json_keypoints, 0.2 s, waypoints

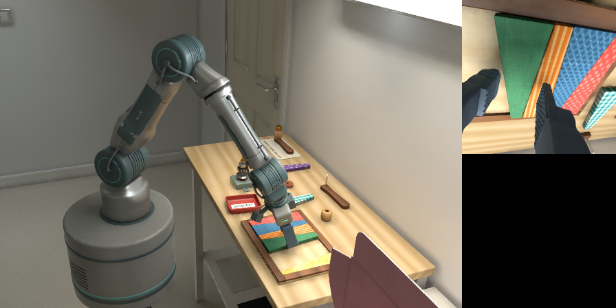R 301 -435 51, 44 6 -90, 48 83 28, 49. Base. Camera -595 -1108 844, 63 64 -45, 72 -70 1
{"arm": {"points": [248.4, -442.1, 158.4, 284.4, -464.1, 41.0, 317.3, -406.9, 60.5]}, "base": [0.0, 0.0, 0.000]}

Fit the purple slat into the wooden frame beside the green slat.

{"arm": {"points": [279.7, -414.9, 185.4, 314.3, -445.0, 69.2, 341.5, -382.5, 81.9]}, "base": [-0.1, -0.2, 0.000]}
